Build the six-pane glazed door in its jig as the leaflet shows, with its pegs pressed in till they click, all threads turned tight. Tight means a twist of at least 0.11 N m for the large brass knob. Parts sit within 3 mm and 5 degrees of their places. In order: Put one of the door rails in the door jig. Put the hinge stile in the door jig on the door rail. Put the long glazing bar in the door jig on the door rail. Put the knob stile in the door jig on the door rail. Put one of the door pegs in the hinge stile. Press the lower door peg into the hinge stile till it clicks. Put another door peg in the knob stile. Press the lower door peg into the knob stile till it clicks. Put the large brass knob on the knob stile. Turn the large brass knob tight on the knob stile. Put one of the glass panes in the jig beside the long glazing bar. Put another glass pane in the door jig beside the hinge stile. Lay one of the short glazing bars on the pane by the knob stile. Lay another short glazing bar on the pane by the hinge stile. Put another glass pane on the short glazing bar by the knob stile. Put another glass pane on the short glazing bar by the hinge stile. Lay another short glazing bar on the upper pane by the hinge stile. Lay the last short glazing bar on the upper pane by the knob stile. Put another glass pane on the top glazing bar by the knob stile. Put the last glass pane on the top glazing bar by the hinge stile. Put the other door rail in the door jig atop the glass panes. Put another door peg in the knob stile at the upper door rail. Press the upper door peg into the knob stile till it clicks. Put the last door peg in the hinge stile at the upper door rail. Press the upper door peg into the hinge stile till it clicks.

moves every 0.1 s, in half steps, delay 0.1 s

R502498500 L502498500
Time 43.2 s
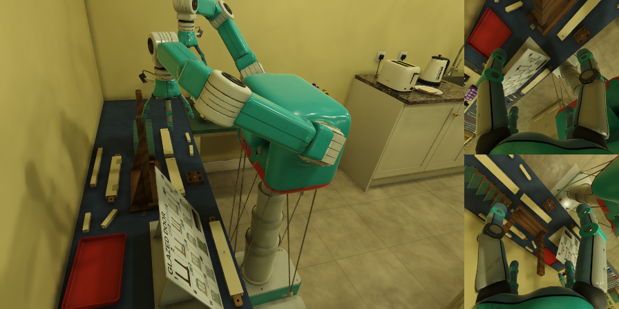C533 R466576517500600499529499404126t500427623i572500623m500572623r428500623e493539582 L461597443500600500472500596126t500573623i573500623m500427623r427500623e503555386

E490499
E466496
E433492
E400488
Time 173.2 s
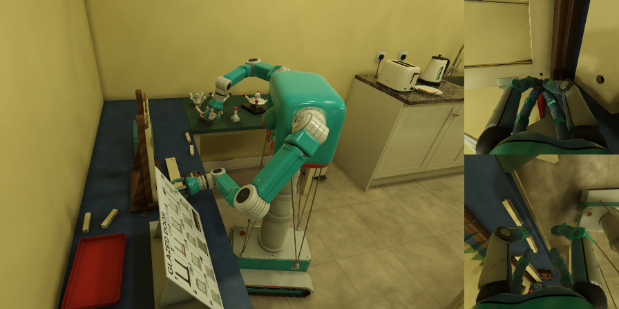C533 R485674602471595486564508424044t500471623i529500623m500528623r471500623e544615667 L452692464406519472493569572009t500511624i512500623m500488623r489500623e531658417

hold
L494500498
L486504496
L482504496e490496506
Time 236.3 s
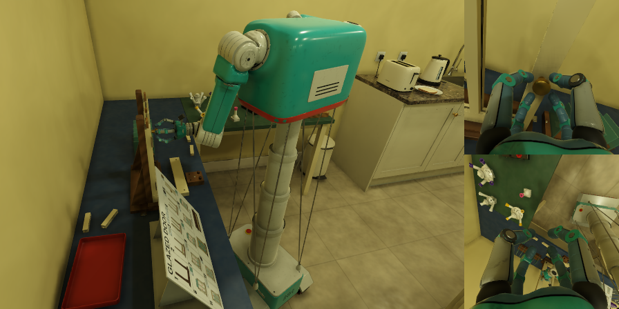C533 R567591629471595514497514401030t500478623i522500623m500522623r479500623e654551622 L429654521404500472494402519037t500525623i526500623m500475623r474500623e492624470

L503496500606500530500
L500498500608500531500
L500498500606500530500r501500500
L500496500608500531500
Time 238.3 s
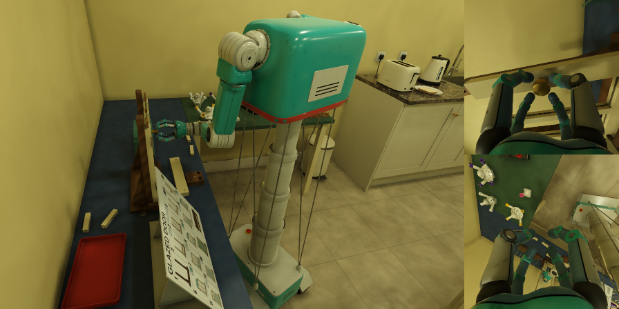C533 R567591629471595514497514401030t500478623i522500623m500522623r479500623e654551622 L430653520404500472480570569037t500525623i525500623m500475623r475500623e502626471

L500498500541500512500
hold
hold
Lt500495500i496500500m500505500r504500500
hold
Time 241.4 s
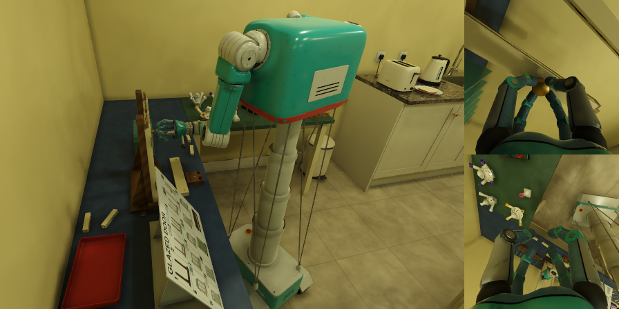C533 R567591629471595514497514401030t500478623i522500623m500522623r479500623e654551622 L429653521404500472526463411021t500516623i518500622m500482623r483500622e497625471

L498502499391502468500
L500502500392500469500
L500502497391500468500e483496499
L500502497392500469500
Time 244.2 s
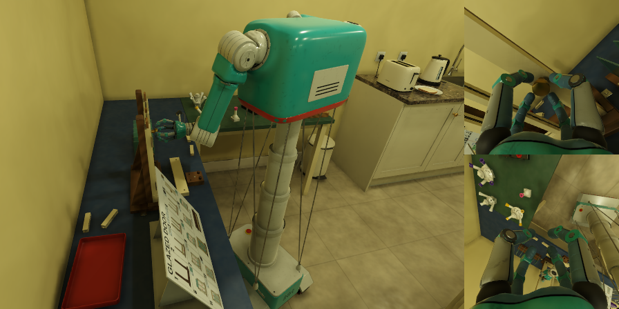C533 R567591629471595514497514401030t500478623i522500623m500522623r479500623e654551622 L429654521404500472473514595037t500525623i525500623m500475623r475500623e487623470

L503498500506500502500
L503498500541500512500
L501498498578500523500
L501498498596500527500
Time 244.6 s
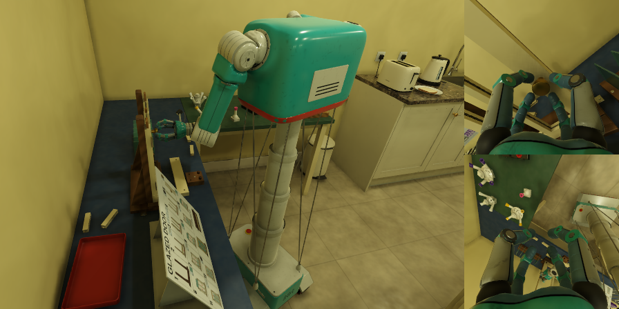C533 R567591629471595514497514401030t500478623i522500623m500522623r479500623e654551622 L430654521404500472473483595037t500525623i525500623m500475623r475500623e489623470

L500498500600500528500
L500498500602500529500
L500498500602500529500
L500498500602500529500
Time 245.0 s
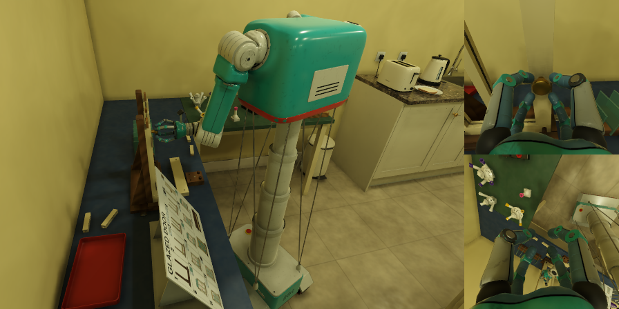C533 R567591629471595514497514401030t500478623i522500623m500522623r479500623e654551622 L429654521404500472484418556037t500525623i525500623m500475623r475500623e492624470

L501498498599500529500
L501498498602500529500
L500496500602500529500
L500496500600500528500
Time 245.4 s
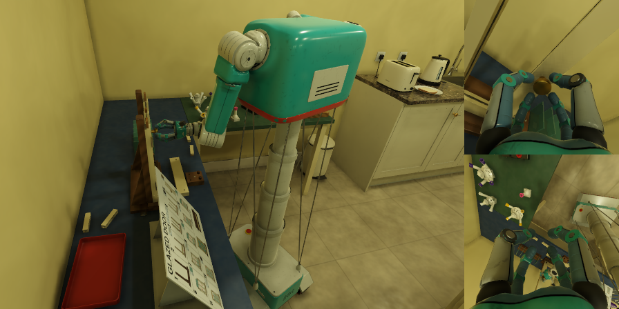C533 R567591629471595514497514401030t500478623i522500623m500522623r479500623e654551622 L429654521404500472504401484037t500525623i525500623m500475623r475500623e494624470

L500498500600500528500
L502496501600500528500
L501496498599500529500
L501498498599500529500
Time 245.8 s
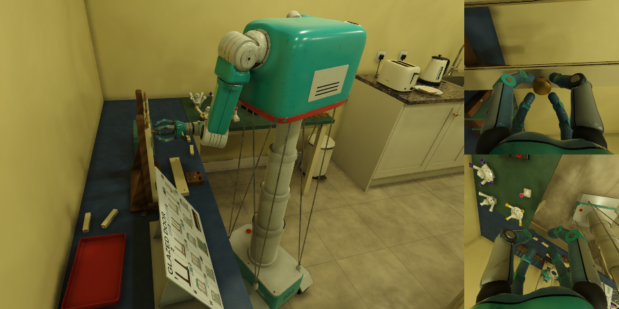C533 R567591629471595514497514401030t500478623i522500623m500522623r479500623e654551622 L429653521404500473522441422037t500525623i525500623m500475623r475500623e496625471

L501498498600500528500
L501496498602500529500
L501496498602500529500
L501496498602500529500
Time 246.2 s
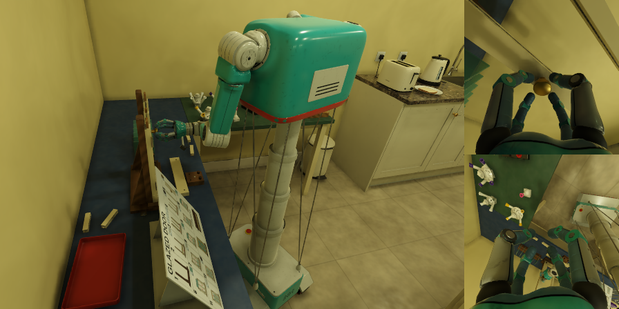C533 R567591629471595514497514401030t500478623i522500623m500522623r479500623e654551622 L429653521404500472528505404037t500525623i525500623m500475623r475500623e498625471

L500496500600500528500
L500498500602500529500
L501498498602500529500
L502498497602500529500
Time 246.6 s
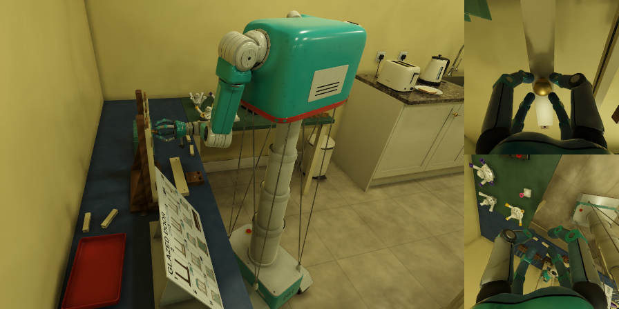C533 R567591629471595514497514401030t500478623i522500623m500522623r479500623e654551622 L429653521404500472519574435037t500525623i525500623m500475623r475500623e499625471

L501498498600500528500
L501498498600500528500
L501498498602500529500
L500498497602500529500
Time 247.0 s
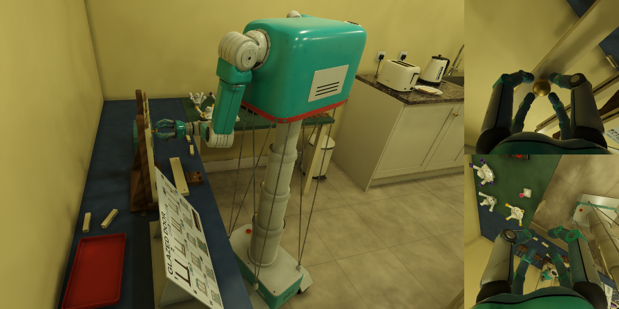C533 R567591629471595514497514401030t500478623i522500623m500522623r479500623e654551622 L429653521404501472499600504037t500525623i525500623m500475623r475500623e501625471

L500498497602500529500
L501498498602500529500
L502498501593500527500
L500498500559500518500
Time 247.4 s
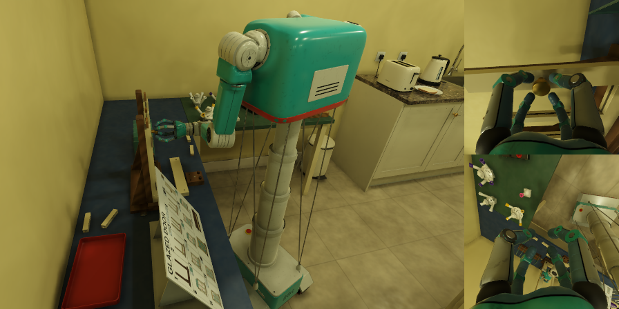C533 R567591629471595514497514401030t500478623i522500623m500522623r479500623e654551622 L429654520404500472479562575037t500525623i525500623m500475623r475500623e502626471

L500498500522500507500
hold
Lt500495500i497500501m500504500r505500500
L501496498i496500501m500505500r506500500
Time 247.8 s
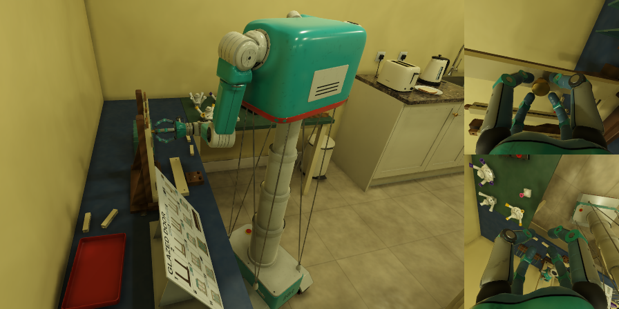C533 R567591629471595514497514401030t500478623i522500623m500522623r479500623e654551622 L429654521404500472477554581036t500525623i524500623m500475623r475500624e502626472

Lt500494500i495500500m500505500
Lt500494500i494500500m500505500r506500500
Lt500495500i494500500m500505500r506500500
Lt500499500i494500500m500505500r506500500
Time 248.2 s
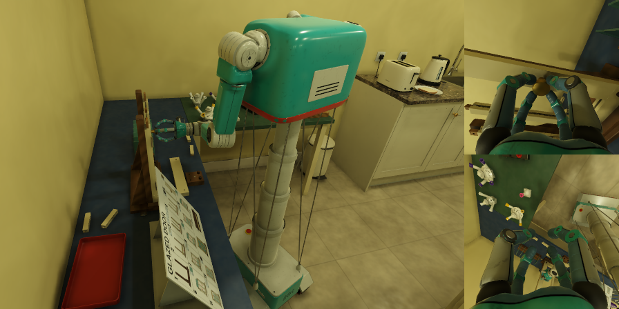C533 R567591629471595514497514401030t500478623i522500623m500522623r479500623e654551622 L429653520404500472477554581025t500519624i520500624m500480623r481500624e502626472

Lt500494497i492500496m500508497r508500496
Lt500486492i480500488m500519489r520500488
Lt500478487i470500480m500529481r530500479
Lt500478486i469500479m500530479r531500478
Lm500529480r530500479
Li470500480
L498498499494500498500m500529481
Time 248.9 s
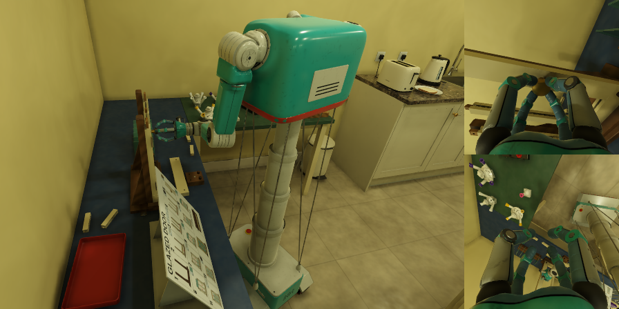C533 R567591629471595514497514401030t500478623i522500623m500522623r479500623e654551622 L429653520404500472477554581021t500517622i518500623m500482623r483500623e502626471

L498498499457500487500t500479488
L500498500416500475500
L500496500395500471500
L500496500394500470500e488500496
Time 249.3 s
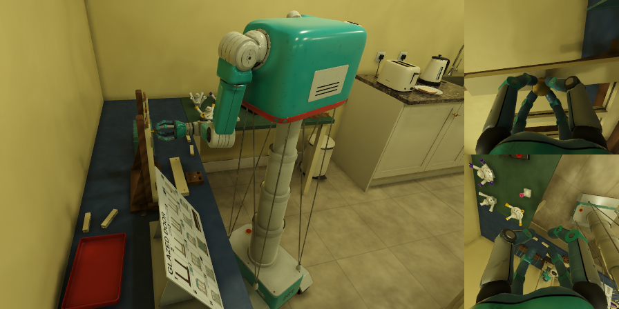C533 R567591629471595514497514401030t500478623i522500623m500522623r479500623e654551622 L429653521404500472488589543021t500517623i518500623m500482623r483500623e501626472

L500496497392500469500
L498496499391500468500
L501498498389500469500
L500498500391500471500
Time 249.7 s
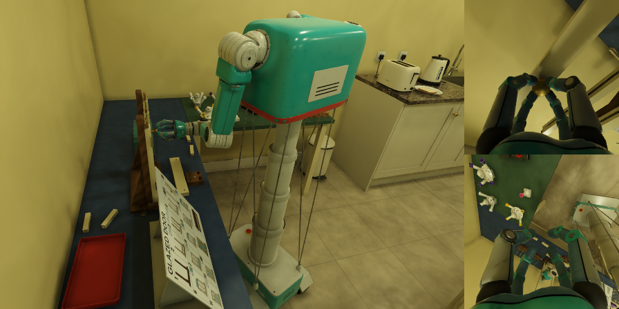C533 R567591629471595514497514401030t500478623i522500623m500522623r479500623e654551622 L429653521404500472510593465021t500517623i518500623m500482623r483500623e500626471

L500498500392500469500
L500498500391500468500
L500498500391500468500
L500498500392500469500
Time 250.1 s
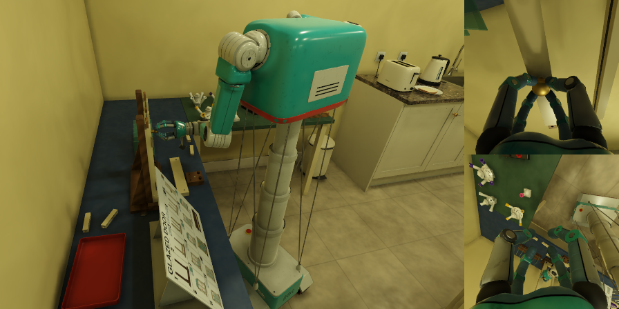C533 R567591629471595514497514401030t500478623i522500623m500522623r479500623e654551622 L429653521404501472526535410021t500517623i518500623m500482623r483500623e498625471

L500500500392502469500
L498500499392502469500
L500500497392500469500
L500500497392500469500
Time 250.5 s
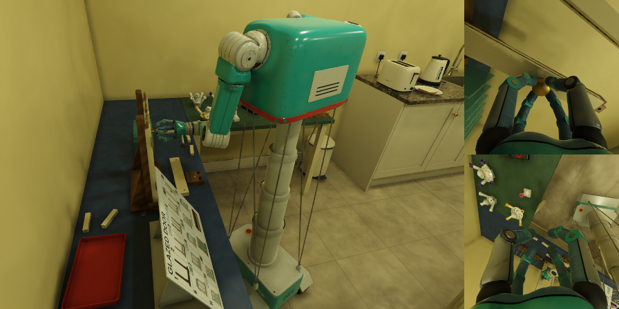C533 R567591629471595514497514401030t500478623i522500623m500522623r479500623e654551622 L429653521404500472525454414021t500517623i518500623m500482623r483500623e497625471

L500502500392500469500e483496499
L500502500389500469500
L500502497392500469500
L500502497392500469500
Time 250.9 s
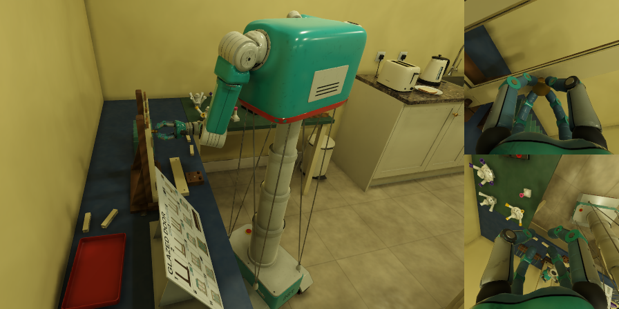C533 R567591629471595514497514401030t500478623i522500623m500522623r479500623e654551622 L429653521404500472508403475021t500517623i518500623m500482622r483500623e494625470

L500502497392500469500
L498500499391500468500
L498500499392500466500
L501500498391500468500
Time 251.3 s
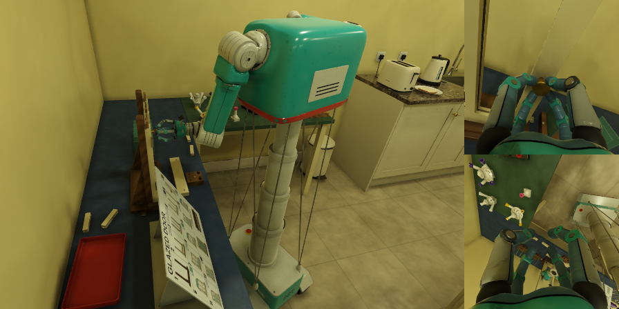C533 R567591629471595514497514401030t500478623i522500623m500522623r479500623e654551622 L429653521404500472488410543021t500517623i518500623m500482623r483500623e492624470

L501500498391500468500
L500500497392500469500
L500500497392500469500
L500498497398500471500
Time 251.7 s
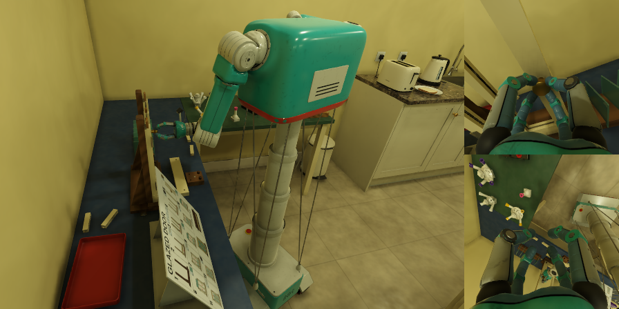C533 R567591629471595514497514401030t500478623i522500623m500522623r479500623e654551622 L429653521404500472473484595021t500517623i518500623m500482623r483500623e489623470

L500498497436500481500
L501498498478500493500
hold
hold
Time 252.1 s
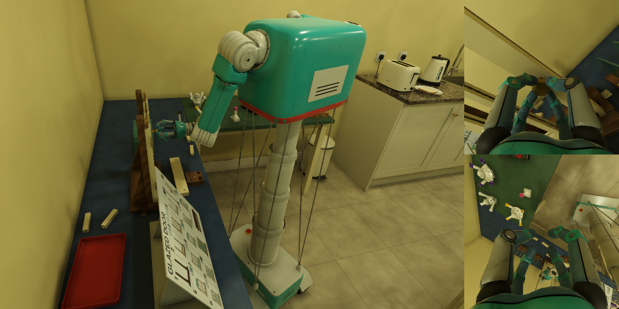C533 R567591629471595514497514401030t500478623i522500623m500522623r479500623e654551622 L429653521404500472473513595023t500518623i519500624m500481623r482500624e487623470

Lt500489495i483500492m500516492r516500492
Lt500501500i499500500m500501500r501500500
Lt500501500i501500500m500499500r499500500
Lt500503500i502500500m500498500r498500500
Lt500503499i503500499m500497499r497500499
Lt500505499i505500499m500494499r494500499
Lt500505500i506500500m500495500r494500500
Li504500500
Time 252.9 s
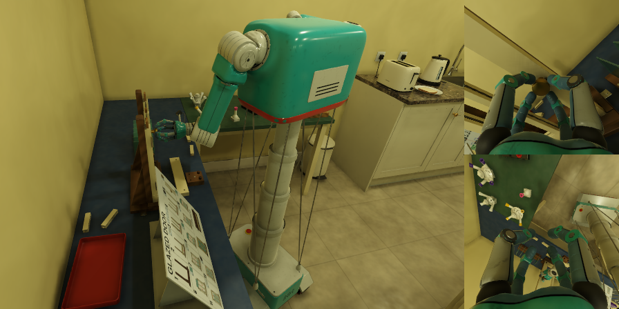C533 R567591629471595514497514401030t500478623i522500623m500522623r479500623e654551622 L429654521404500472473513595031t500522622i523500623m500477622r478500623e487623470

Lm500499501
Lr499500500
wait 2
L501498498522500507500
L501498498562500518500
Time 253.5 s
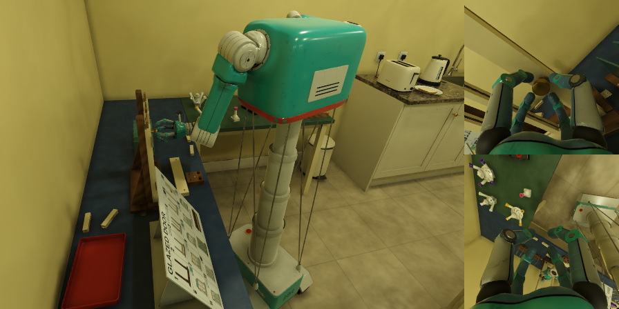C533 R567591629471595514497514401030t500478623i522500623m500522623r479500623e654551622 L429654521404500472473513595036t500525623i526500623m500475623r475500623e487623470

L501498498590500525500
L500498500597500528500
L500498500600500528500i499500500
L500498500602500529500
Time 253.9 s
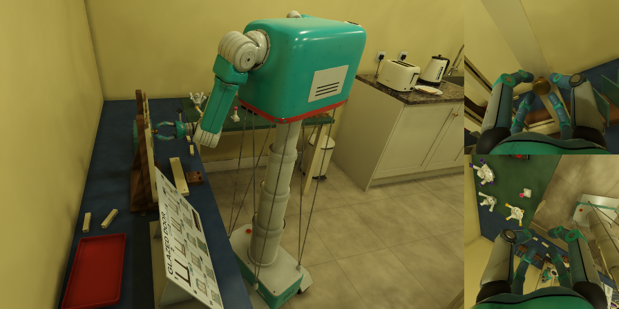C533 R567591629471595514497514401030t500478623i522500623m500522623r479500623e654551622 L429654521404500472475455586036t500525623i526500623m500475623r475500623e490624470

L500498500602500529500
L501498498599500529500
L501496498602500529500
L500496500600500528500
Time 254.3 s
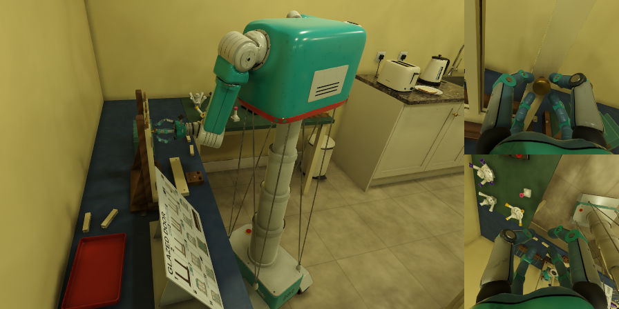C533 R567591629471595514497514401030t500478623i522500623m500522623r479500623e654551622 L429654521404500472491405530036t500525623i525500623m500475623r475500623e493624470

L500496500602500529500
L500498500602500529500
L500498500600500528500
L501498498600500528500
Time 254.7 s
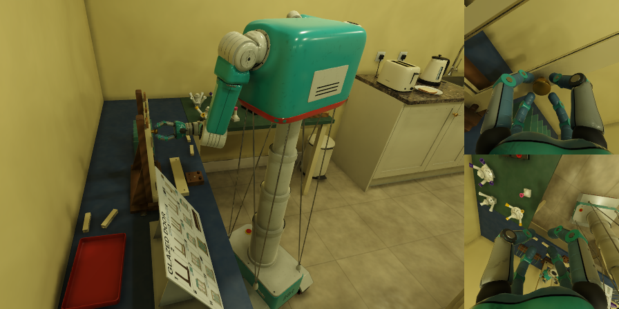C533 R567591629471595514497514401030t500478623i522500623m500522623r479500623e654551622 L429654521404501473514415449036t500525623i525500623m500475623r475500623e496625470

L501498498602500529500
L501496498599498529500
L500496500599498529500
L502496501602500529500
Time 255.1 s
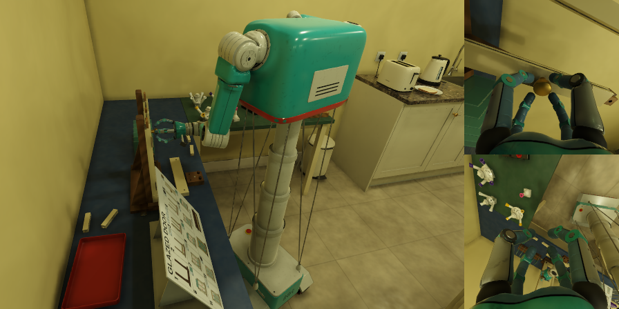C533 R567591629471595514497514401030t500478623i522500623m500522623r479500623e654551622 L429653521404500472526467409036t500525623i525500623m500475623r475500623e497625471

L501496498602500529500
L501498498600500528500
L501498498600500528500
L501498498602500529500
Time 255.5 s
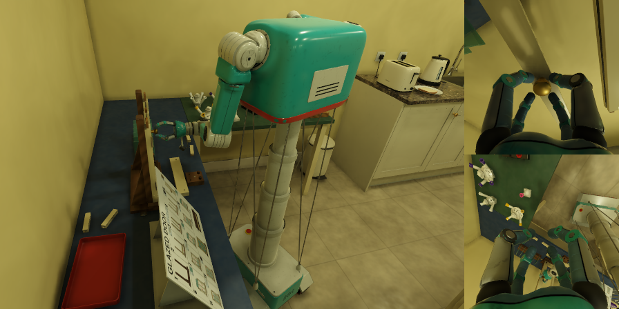C533 R567591629471595514497514401030t500478623i522500623m500522623r479500623e654551622 L429653521404500472525543414036t500525623i525500623m500475623r475500623e499625471

L501496498601500530500
L501498498601500530500
L501498498600500528500
L500498497600500528500
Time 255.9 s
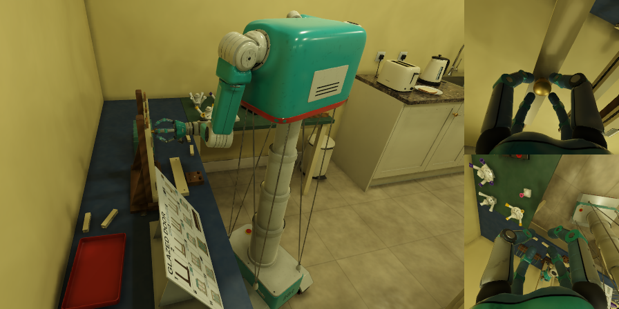C533 R567591629471595514497514401030t500478623i522500623m500522623r479500623e654551622 L429653521404500472509594468036t500525623i525500623m500475623r475500623e500626471

L500498497599500529500
L501498498601500530500
L503498500602500529500
L501498498602500529500
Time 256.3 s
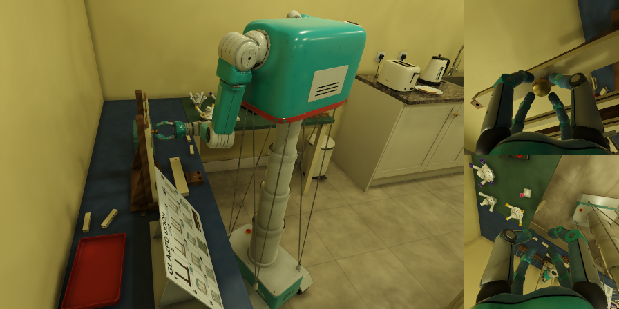C533 R567591629471595514497514401030t500478623i522500623m500522623r479500623e654551622 L429653520404500472486586549036t500525623i525500623m500475623r475500623e502626471

L501498498578500523500
L501498498537500511500
L500498500509500502500
hold
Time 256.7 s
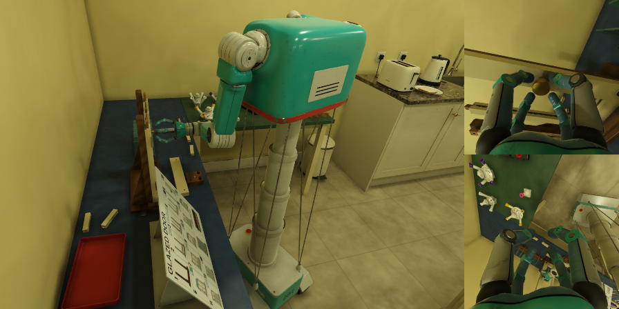C533 R567591629471595514497514401030t500478623i522500623m500522623r479500623e654551622 L429654520404500472476554581036t500525623i525500623m500475623r475500623e502626472

Lt500496500i496500500m500505500r505500500
hold
Lt500495500i496500500m500505500
Lt500495500i495500500m500506500r505500500
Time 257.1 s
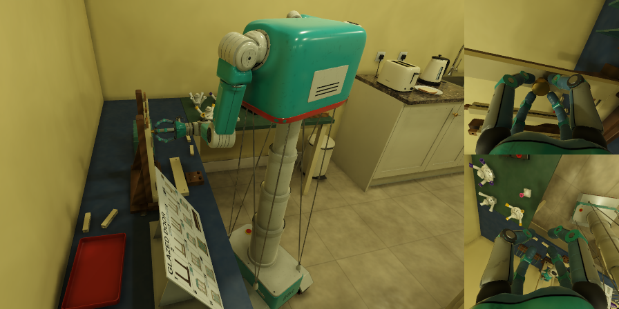C533 R567591629471595514497514401030t500478623i522500623m500522623r479500623e654551622 L429654520404500472476553581029t500522623i522500623m500479623r478500623e502626472

Lt500496500m500506500r505500500
Lt500495500i498500500m500501499r505500500
Lt500499500m500503499r501500500
Lt500491496i487500494m500515493r512500494
Lt500484491i475500486m500527485r523500486
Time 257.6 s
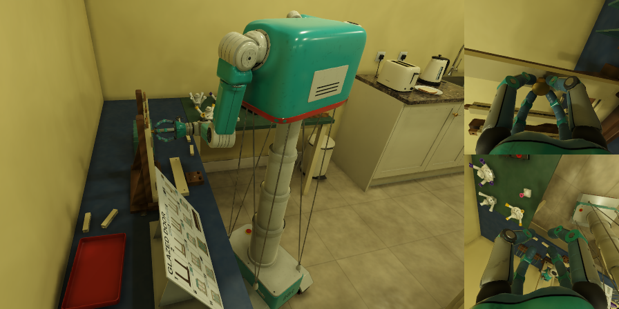C533 R567591629471595514497514401030t500478623i522500623m500522623r479500623e654551622 L429654520404500472477553581022t500517623i519500623m500482623r483500622e502626472

Lt500478486i468500479m500534477r530500479
Lm500532478r529500480
Li470500480r528500481
L500496497477500494500t500480488
L500496497434500481500
L498496499404500473500
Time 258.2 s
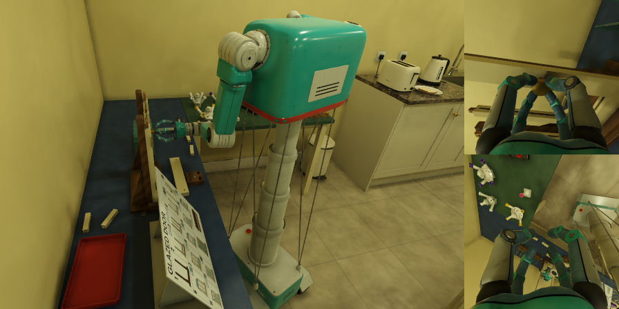C533 R567591629471595514497514401030t500478623i522500623m500522623r479500623e654551622 L429654520404500472481572567021t500516622i518500623m500482623r484500622e502626472

L500496500395500469500e488498496
L500496500392500469500
L500496500392502469500
L500496500391500468500
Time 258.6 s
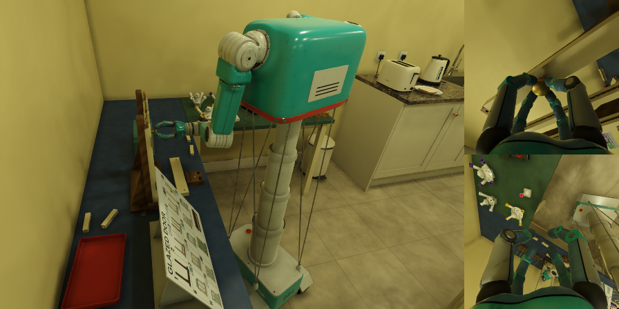C533 R567591629471595514497514401030t500478623i522500623m500522623r479500623e654551622 L429653521404500472501600495021t500516622i518500623m500482623r484500622e500626471

L500496500392500469500
L500498500392500469500
L500498497392500469500
L501498498391500468500
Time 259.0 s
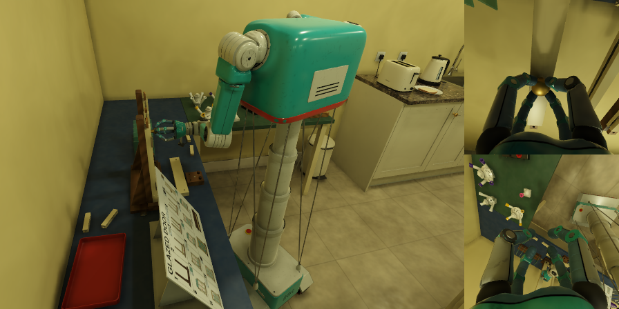C533 R567591629471595514497514401030t500478623i522500623m500522623r479500623e654551622 L429653521404500472522563426021t500516622i518500623m500482623r484500622e499625471

L500500500392500469500
L500500500392500469500
L498500499389500469500
L498500499392500469500
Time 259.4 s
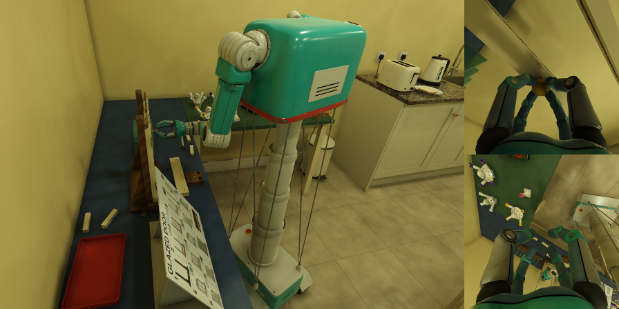C533 R567591629471595514497514401030t500478623i522500623m500522623r479500623e654551622 L429653521404500472528485405021t500516622i518500622m500482623r484500622e497625471

L498502499392500469500
L500502500391500468500
L501502498391500468500e484496498
L500502497391500468500
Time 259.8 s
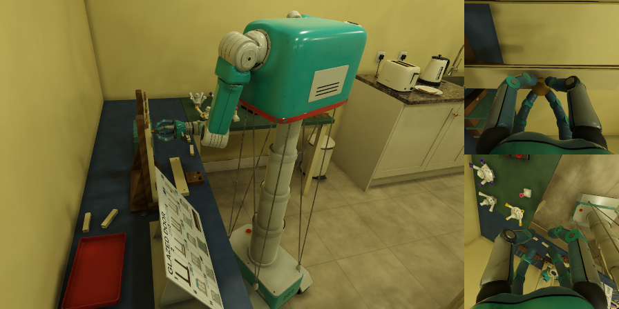C533 R567591629471595514497514401030t500478623i522500623m500522623r479500623e654551622 L429653521404500472518423439021t500516622i518500622m500482623r484500622e496625471

L497502498391500468500
L498502499392500469500i470499480m501532479r527499482
L501502498392500469500
L500502497391500468500
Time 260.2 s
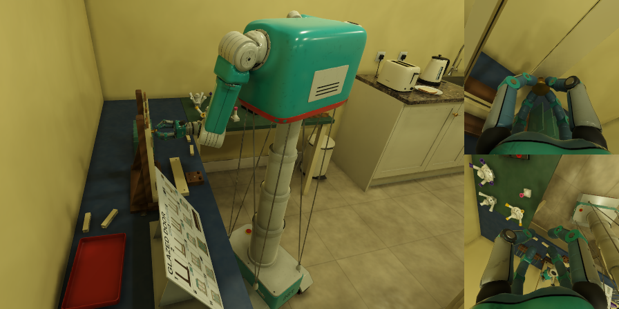C533 R567591629471595514497514401030t500478623i522500623m500522623r479500623e654551622 L429653521404500472493403524021t500516622i518500622m500482623r484500622e492624470

L500502497392500469500
L500500497392500469500
L500500497391500468500i470499480m501532479r527499482
L500500497392500469500i470499480m501532479r527499482
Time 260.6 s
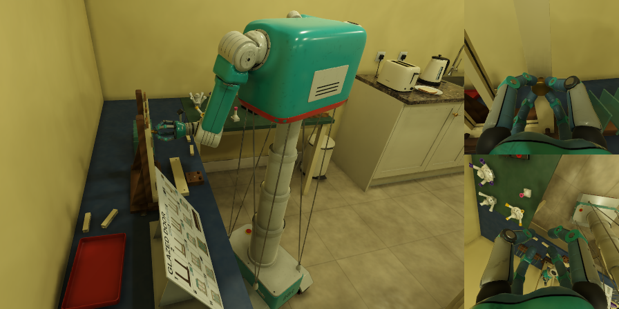C533 R567591629471595514497514401030t500478623i522500623m500522623r479500623e654551622 L429653521404500472475454585021t500516622i518500622m500482623r484500622e490623470

L500498497392500469500i470499480m501532479r527499482
L500498497417500476500i470499480m501532479r527499482
L501498498459500488500i470499480m501532479r527499482
Li470499480m502532479r527499482
